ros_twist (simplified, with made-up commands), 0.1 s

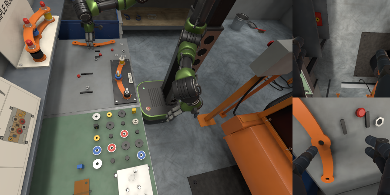R 591 -92 60, 3 13 -99, 16 98 13, 88, tips 0 -53 146, 12 51 146, -12 52 147. L 161 541 96, 3 8 -100, -100 7 -2, 126, tips 0 75 145, 12 -74 147, -12 -74 147. Base. Camera 465 762 702, -21 -50 -84, -97 20 12

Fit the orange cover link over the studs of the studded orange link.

right_twist: {linear: {x: -0.001, y: -0.025, z: -0.005}, angular: {x: 0.03, y: 0.01, z: 0.12}}
right_gripper: {position: 0.066}
right_thumb: {thumb_x: 0.000, thumb_y: 0.031, thumb_z: -0.034}
right_index: {index_x: 0.000, index_y: -0.030, index_z: -0.050}
right_middle: {middle_x: 0.000, middle_y: -0.034, middle_z: -0.040}
left_twist: {linear: {x: 0.000, y: 0.000, z: 0.000}, angular: {x: 0.00, y: 0.00, z: 0.00}}
left_gripper: {position: 0.126}
left_thumb: {thumb_x: 0.000, thumb_y: 0.000, thumb_z: 0.000}
left_index: {index_x: 0.000, index_y: 0.000, index_z: 0.000}
left_middle: {middle_x: 0.000, middle_y: 0.000, middle_z: 0.000}
cmd_vel: {linear: {x: 0.000, y: 0.000}, angular: {z: 0.00}}
